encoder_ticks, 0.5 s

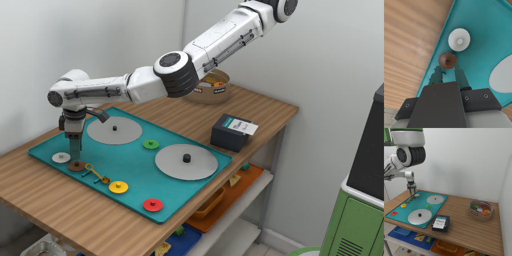R joints -82 66 98 61 -72 -72 -22, 718 388 68, 0 0 -100, 63 -78 0, 32. Torso joints 563. Base. Camera -203 1237 893, 45 -74 -50, -82 -56 10
1116,2795,3164,2739,1232,1231,1794,32,563,0,0,2048

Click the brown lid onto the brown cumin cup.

1139,2756,3158,2669,1247,1267,1830,32,563,0,0,2048
